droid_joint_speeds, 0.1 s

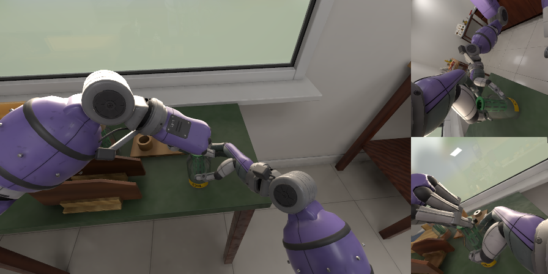R joints 21 13 -7 122 45 -51 42, 466 -38 73, 16 88 -45, 98 -17 0, 53, tips 15 12 124, 21 80 125, 4 81 125, -12 78 121. L joints 81 31 -54 112 79 -70 -56, 459 -31 133, 38 -21 -90, 40 91 -4, 21, tips 15 -21 124, 15 -71 125, 6 -45 64, -10 -42 57. Torso joints 403. Base. Camera 174 -11 484, 68 -9 -73, -14 -99 0

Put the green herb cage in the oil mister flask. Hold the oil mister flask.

[0.00, 0.00, 0.00, 0.00, 0.00, 0.00, 0.00, 0.60, 0.000, 0.000, 0.000, 0.000, 0.000, 0.000, 0.000, 0.000, 0.000, 0.000, 0.000, 0.000, 0.13, -0.01, 0.07, 0.02, 0.10, -0.11, 0.08, 0.56, 0.000, 0.000, 0.000, 0.000, -0.014, 0.001, 0.000, 0.000, 0.027, 0.000, 0.005, 0.010, 0.000, 0.000, 0.000, 0.00]
